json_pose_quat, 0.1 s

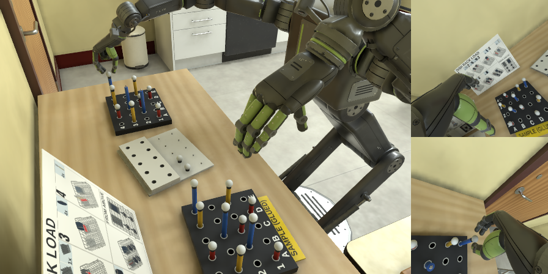R 658 -423 146, -1 0 -100, 87 -49 -1, 24, tips 15 27 124, 24 66 125, 7 66 125, -10 41 65, -21 39 59. L 477 369 360, 0 0 -100, -100 0 0, 96, tips 15 12 123, 21 -106 124, 4 -106 125, -13 -107 122, -28 -104 102. Base. Camera 737 717 678, -30 -73 -61, -93 38 0
{"right": {"position": [0.658, -0.423, 0.146], "rotation": [0.001, -0.863, -0.505, 0.003], "gripper": 0.024, "thumb": [0.015, 0.027, 0.124], "index": [0.024, 0.066, 0.125], "middle": [0.007, 0.066, 0.125], "ring": [-0.010, 0.041, 0.065], "little": [-0.021, 0.039, 0.059]}, "left": {"position": [0.477, 0.369, 0.360], "rotation": [0.000, 0.707, -0.707, -0.001], "gripper": 0.096, "thumb": [0.015, 0.012, 0.123], "index": [0.021, -0.106, 0.124], "middle": [0.004, -0.106, 0.125], "ring": [-0.013, -0.107, 0.122], "little": [-0.028, -0.104, 0.102]}, "base": [0.000, 0.000, 0.000]}

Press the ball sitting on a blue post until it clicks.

{"right": {"position": [0.657, -0.423, 0.147], "gripper": 0.016, "thumb": [0.015, 0.031, 0.124], "index": [0.024, 0.063, 0.125], "middle": [0.007, 0.062, 0.125], "ring": [-0.010, 0.040, 0.066], "little": [-0.021, 0.039, 0.060]}}
